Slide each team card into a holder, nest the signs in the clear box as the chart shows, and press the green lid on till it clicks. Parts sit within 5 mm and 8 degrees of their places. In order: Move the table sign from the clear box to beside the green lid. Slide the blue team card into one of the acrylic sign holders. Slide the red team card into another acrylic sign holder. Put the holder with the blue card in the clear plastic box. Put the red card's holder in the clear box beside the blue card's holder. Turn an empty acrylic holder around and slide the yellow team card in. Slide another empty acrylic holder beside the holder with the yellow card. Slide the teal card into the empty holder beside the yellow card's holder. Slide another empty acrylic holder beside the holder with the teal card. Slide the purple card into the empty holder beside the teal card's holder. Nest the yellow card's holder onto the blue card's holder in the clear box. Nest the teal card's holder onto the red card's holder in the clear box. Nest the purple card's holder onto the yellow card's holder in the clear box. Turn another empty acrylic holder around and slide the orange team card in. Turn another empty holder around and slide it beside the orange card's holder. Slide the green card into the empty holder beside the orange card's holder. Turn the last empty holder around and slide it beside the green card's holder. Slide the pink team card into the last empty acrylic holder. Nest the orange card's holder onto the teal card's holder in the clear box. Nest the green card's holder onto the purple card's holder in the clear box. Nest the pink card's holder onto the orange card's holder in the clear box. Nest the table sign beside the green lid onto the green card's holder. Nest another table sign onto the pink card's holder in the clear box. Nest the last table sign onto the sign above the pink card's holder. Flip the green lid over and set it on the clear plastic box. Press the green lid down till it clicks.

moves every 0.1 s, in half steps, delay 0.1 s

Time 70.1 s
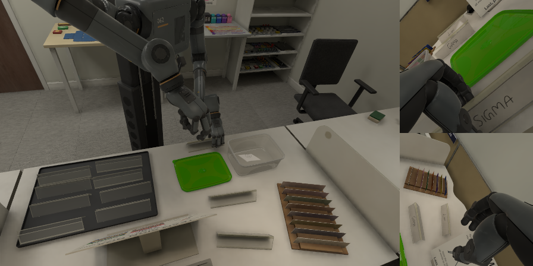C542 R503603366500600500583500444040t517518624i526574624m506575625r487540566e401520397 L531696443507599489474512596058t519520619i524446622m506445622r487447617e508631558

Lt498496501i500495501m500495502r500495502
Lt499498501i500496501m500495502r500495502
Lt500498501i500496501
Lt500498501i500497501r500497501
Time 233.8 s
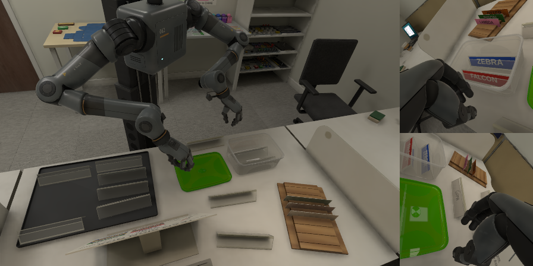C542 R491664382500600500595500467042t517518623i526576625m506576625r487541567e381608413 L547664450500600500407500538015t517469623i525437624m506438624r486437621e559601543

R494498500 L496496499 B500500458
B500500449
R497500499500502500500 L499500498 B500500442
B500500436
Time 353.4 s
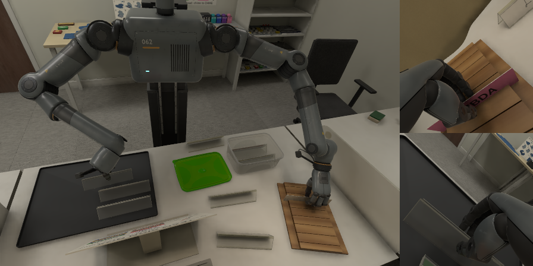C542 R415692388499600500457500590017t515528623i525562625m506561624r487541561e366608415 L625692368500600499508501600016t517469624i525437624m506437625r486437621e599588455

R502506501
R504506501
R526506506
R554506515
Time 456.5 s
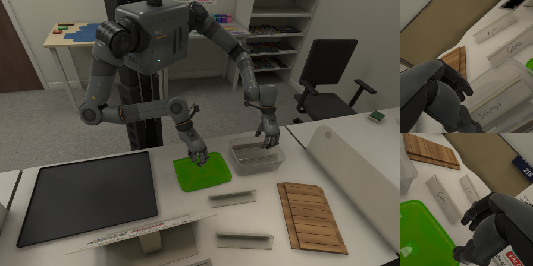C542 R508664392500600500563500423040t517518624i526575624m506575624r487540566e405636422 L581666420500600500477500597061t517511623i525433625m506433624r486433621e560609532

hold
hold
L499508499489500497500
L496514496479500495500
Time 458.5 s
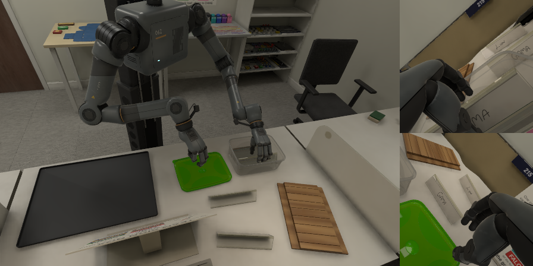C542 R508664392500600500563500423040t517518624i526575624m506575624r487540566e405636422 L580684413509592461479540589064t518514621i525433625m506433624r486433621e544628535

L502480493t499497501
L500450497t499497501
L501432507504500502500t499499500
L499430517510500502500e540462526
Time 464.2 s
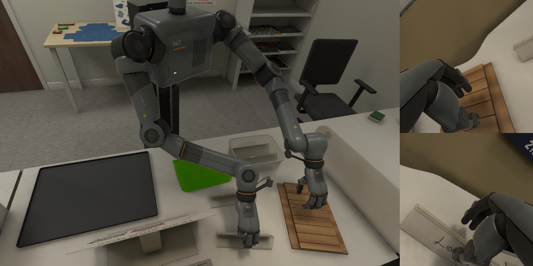C542 R554690327500600492503492400044t517517624i526577624m506577624r487540566e471632392 L610676358499600503480497598039t517481623i526425625m506425624r485425621e581605465

R502522501
hold
L500500500
hold
Rt500504500i500498500m500497500
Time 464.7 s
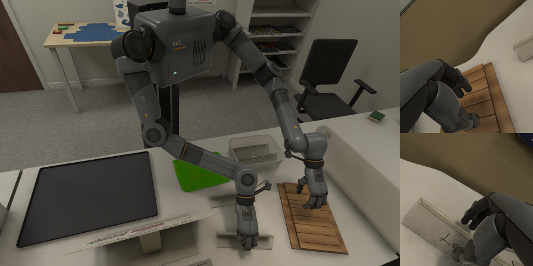C542 R554693328500600492504492400044t517517624i526577624m506577624r487540566e471632393 L610676358499600503480497598039t517481623i526425625m506425624r485425621e581605464

Rt500506500i500495500m500495500
Rm500495500
Rt500505500i500496500m500495500
Rt500505500i500496500m500495500
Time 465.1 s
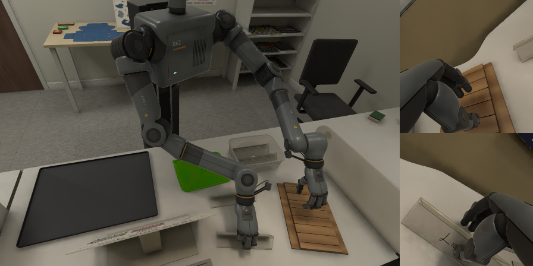C542 R554693327500600492504492400033t517522624i526572624m506571624r487540566e471632393 L610676358499600503480497598039t517481623i526425625m506425624r485425621e581605464

Ri500496500m500495500
Rt500505500i500496500m500495500
Rt500505500i500496500m500495500
Rt500505500i500496500m500495500
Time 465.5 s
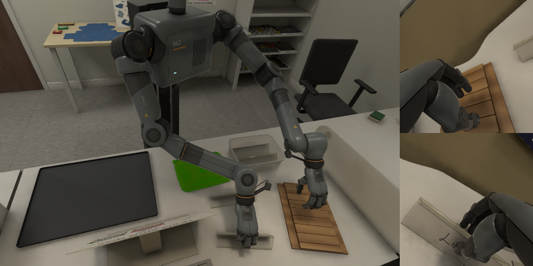C542 R554693327500600492504492400021t517528624i525567624m506565625r487540566e471632393 L610676358499600503480497598039t517481623i526425625m506425624r485425621e581605464

Rt500505500i500496500m500495500
Rt500500499i500496500m500500499
Rt500500499i500495500m500501499
Rt500507499i500499500m500497499
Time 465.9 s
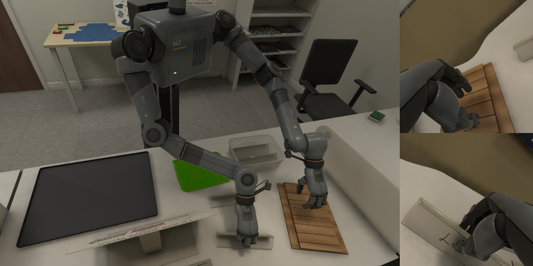C542 R554693327500600492504492400018t517529624i525563625m506564624r487540566e471632393 L610676358499600503480497598039t517481623i526425625m506425624r485425621e581605464

Rt501511498i500499499m500495499r500500498
R502500504r500500497
R513500523500494500500t501508498i500497499r500500497e497502498
R524502544500488500500r500500497e494500495
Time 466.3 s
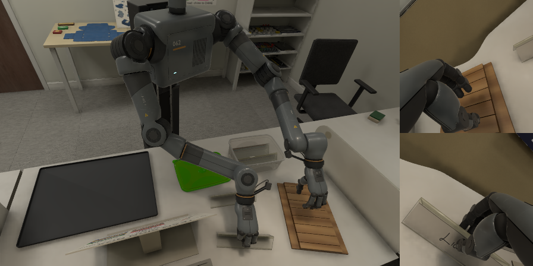C542 R555693329501600492505492400015t517532624i525564625m506563625r487540564e471632392 L610676358499600503480497598039t517481623i526425625m506425624r485425621e581605464

R529502555500486500500m500495498e497500500
R533502558500486500500r500501498e503504510
R535500560500484500500e506504509
R535500560500484500500e504498498
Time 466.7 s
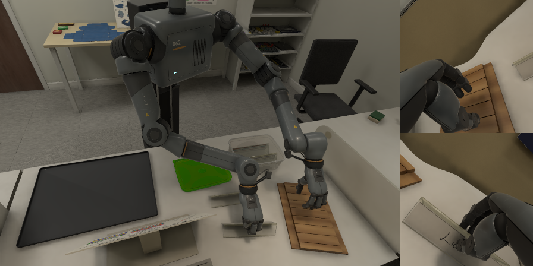C542 R562693341501600491516491402015t517532624i525564625m506563625r487541561e471632393 L610676358499600503480497598039t517481623i526425625m506425624r485425621e581605464

R532502557500486500500e507496498
R528502549500488500500
R517500531503492500500
hold
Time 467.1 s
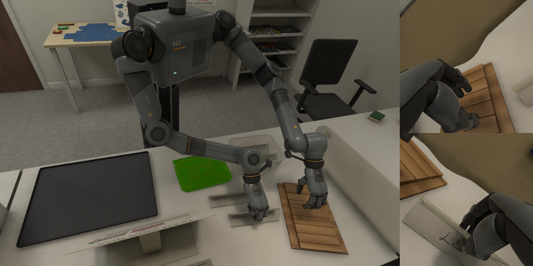C542 R568693351502600492525492403015t517532624i525564625m506563625r487541561e473632394 L610676358499600503480497598039t517481623i526425625m506425624r485425621e581605464

R500502500
R500502500500500500500
Rt500505499i500498499m500496499
R500500500t500502500i500499500m500499500
R498494499t500499500i500501500m500501500
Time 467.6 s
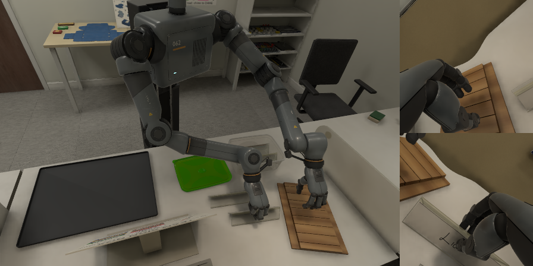C542 R568693352502600492525492403015t517531624i525564624m506563625r487541561e473632394 L610676358499600503480497598039t517481623i526425625m506425624r485425621e581605464

R498470499t500499500i500501500m500501500
R494446498501500498500t500498500i500502500m500502500 L497500498
R473444492511502496500t500493500i501506500m500506500r500500502 L479510491
R447458484522504494500t500488500i501511500m500511500r500499504 L459520484
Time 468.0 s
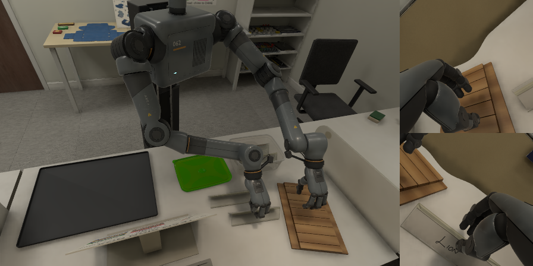C542 R567685351503600494525493403019t517530624i525566625m506564625r487541561e469633392 L609676358499600503479497598039t517481623i526425625m506425624r485425621e581606464

R429480478530506490500t500489500i501510500m500511500r500499504 L443528476
R423498476533506490500r500499503e427510490 L435532470
R430506476530504490500i500502500r500500502 L439530474
R443506482525504494500 L453524479
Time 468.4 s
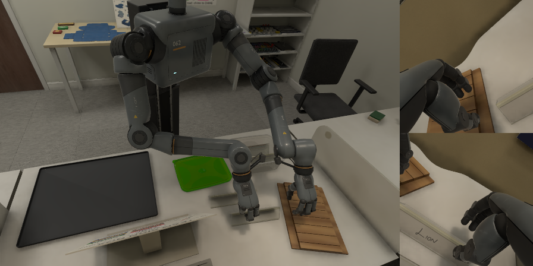C542 R552682348510598515521513403042t517518624i526576625m506576625r487540566e453635390 L597682352499600503480497598039t517481623i526425625m506425624r485425621e574609459

R469502491515502497500 L476512489
hold
L503500502
hold
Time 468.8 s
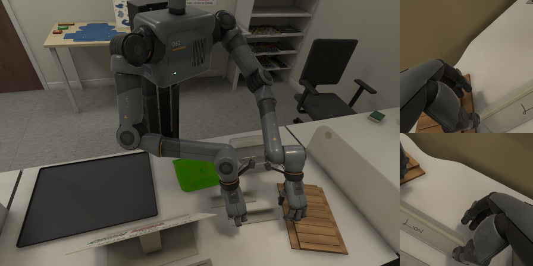C542 R546682346513596524520521404042t517518624i526576625m506576625r487540566e450635391 L592684350499600503479497598039t517481623i526425625m506425624r485425621e572610458

hold
R497500500 L497500498
R498508499503502500500 L487490497
R501522496510504500500 L471470495500502500500
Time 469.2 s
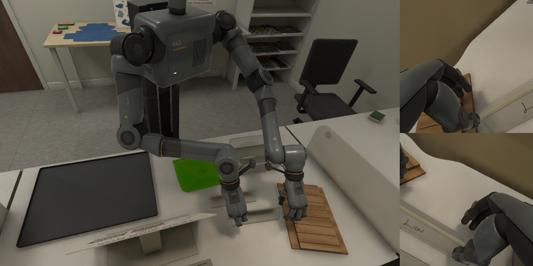C542 R546682346513596524520521404042t517518624i526576625m506576625r487540566e450635391 L592684350499600503479497598039t517481623i526425625m506425624r485425621e572610458

R506534495513502500500 L465484496
R510540497508502499500 L470524497500502500500e488504493
R508542499 L481544498
R509540502 L491524498
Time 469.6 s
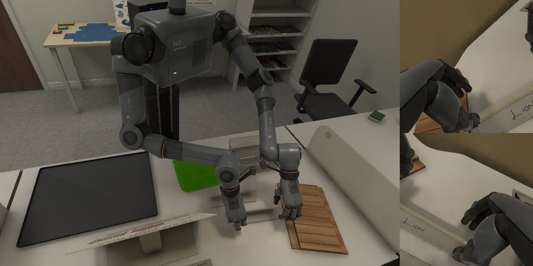C542 R548690346514594531518528406042t517518624i526576625m506576625r487540566e454635391 L586685350500600503481497598039t517481623i526425625m506425624r485425621e571611458

R506530502500500500500 L499506502
R503512502
R502502501
hold
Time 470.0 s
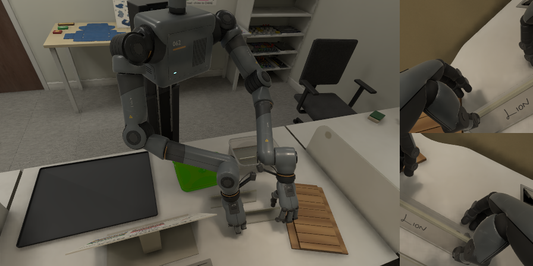C542 R549695346514594531518528406042t517518624i526576625m506576625r487540566e455635392 L585687350500600502481497598039t517481623i526425625m506425624r485425621e571611458

hold
Lt500512500i500502501m500503501r500502501
Lt503509501
Lt503509501r500502501
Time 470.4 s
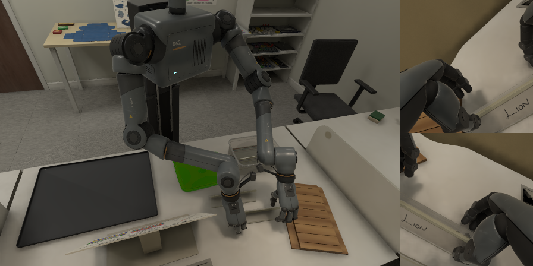C542 R549695346514594531518528406042t517518624i526576625m506576625r487540566e455635392 L585687350500600503481497598045t518489624i526426626m506427625r485427622e571611458

Lt502506501i500504500m500503501r500503500
Lt500506500i500504499m500503500r500504500
Lt499507500i500504500m500504500r500504500
Lt499507500i500504500m500504500r500504500
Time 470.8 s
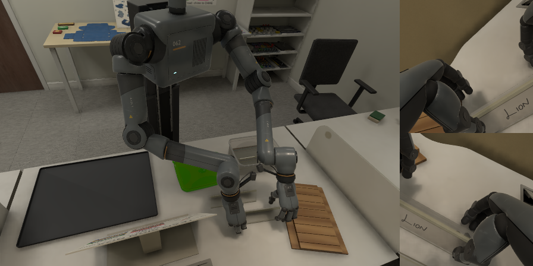C542 R549695346514594531518528406042t517518624i526576625m506576625r487540566e455635392 L585687350500600503481497598049t519496625i526431625m506431626r485431622e571611458

Lt499506500m500504500r500504500
Lt499507499i500505499m500504499r500504499
Lt499508498i500505499m500505499r500504499
Lt499508498r500504499
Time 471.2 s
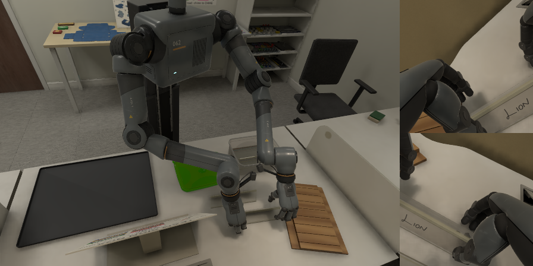C542 R549695346514594531518528406042t517518624i526576625m506576625r487540566e455635392 L585687350500600503481497598053t518505624i525436625m506436625r486436621e571611458

Lt499506499i500502500
Rt500505500i500497500m500497500 Lt500504499i500501500
Rt500507500i500495500m500495500 Lt500505499
Rm500495500
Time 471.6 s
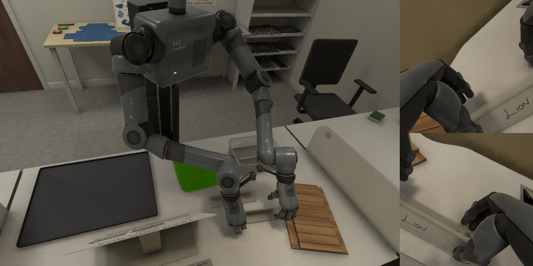C542 R549695346514594531518528406036t517521624i526574625m506574625r487540566e455635392 L585687350500600503481497598058t517513622i525438625m506438625r486438621e571611458

Rt500505500i500495500m500495500
Rt500500499i500495500m500499500
Ri500495500
Ri500495500
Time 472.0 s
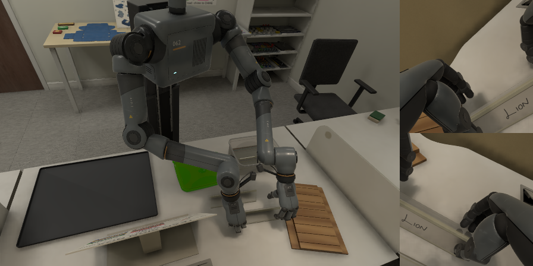C542 R549695346514594531518528406030t517523623i525568625m506572625r487540566e455635392 L585687350500600503481497598060t517515621i525438625m506438625r486438621e571611458

Ri500495500
Rt500499501i500495500
Rt500502500i500499499m500498499
Rt501508499i500499499m500496499r500500498
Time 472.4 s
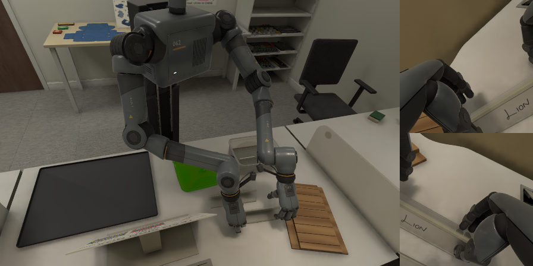C542 R549695346514594531518528406029t516522624i525564625m506571625r487540566e455635392 L585687350500600502481497598060t517515621i525438625m506438625r486438621e571611458

Rr500500497
R500500500502500501500i500498500r500500497
R500500497509500502500m500496499r500500497
R502500494515500504500i500497500
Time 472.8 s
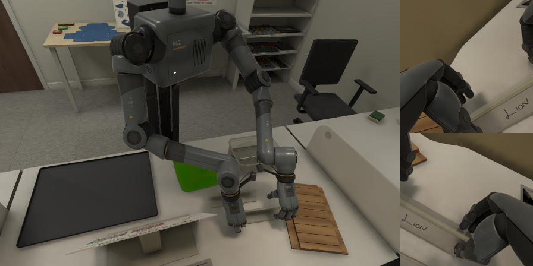C542 R549695346513594533518530406027t517524623i525564624m506570624r487540563e456635391 L585687350500600502481498598060t517515621i525438625m506438625r486438621e571611458

R503498492518500503500r500501498
R500498493518500503500
R500500493519500505500
R502500491519500505500 L496500499
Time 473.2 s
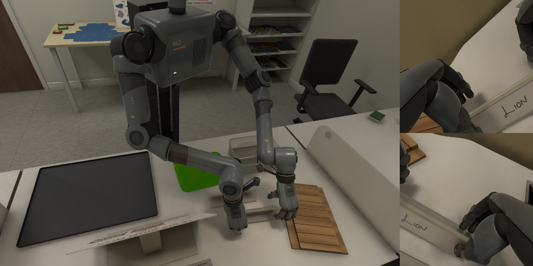C542 R549694345511589545517543411026t517524624i525563625m506569624r487541561e460633389 L585687350500600502481498598060t517515621i525438625m506438625r486438621e571611458

R502500491519500505500 L478508496500502500500
R500500493519500505500 L459516491
R500500493518500503500 L450520490
R500500493516500502500 L450520490500502500500
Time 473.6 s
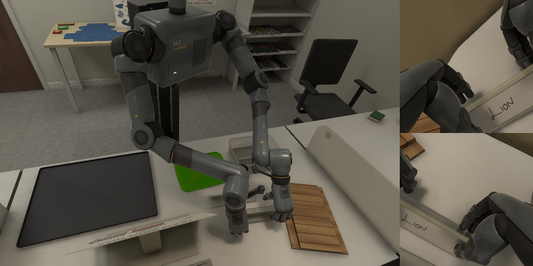C542 R549693343508582557516555418026t517524624i525563625m506569624r487541561e465629386 L578689348500600502482498598060t517515621i525438625m506438625r486438621e567613457

R501500496 L449520491
R501500498504500501500 L453518492
L471512495
hold
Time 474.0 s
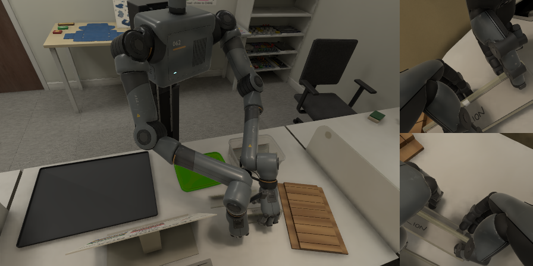C542 R549693343508579561515560421026t517524624i525563625m506568624r487541561e468628385 L569693346500600502482498598060t517515621i525438625m506438625r486438621e562615455

hold
hold
hold
Rt500507499m500499500 L501512498504502501500
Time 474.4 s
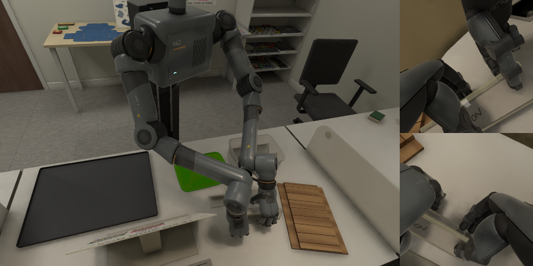C542 R549693343508579561515559421026t517524623i525563625m506568624r487541561e467628385 L569693346500600502482498598060t517515621i525438625m506438625r486438621e562615455

L501522498504504501500
L501522498503502500500
L503516500
L503510500
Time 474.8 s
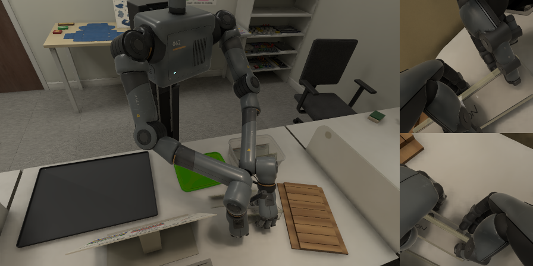C542 R549693343508579561515559421026t517524624i525563625m506569624r487541561e467628385 L569697346499600505484495599060t517515621i525438625m506438625r486438621e558614451

L500504500
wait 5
L502502501
hold
hold
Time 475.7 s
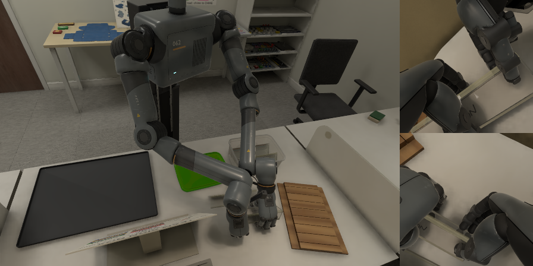C542 R549693343508579561515559421026t517524624i525563625m506569624r487541561e468628385 L569698346500600505484495599060t517515621i525438625m506438625r486438621e557614451

Lt498495501i500499500m500503500r500503500
Li500505498m500505497r500505498
Lt498494501m500505497r500505498
Lt500493501m500505498r500505498
Lt501493501i500502500m500505497r500505498
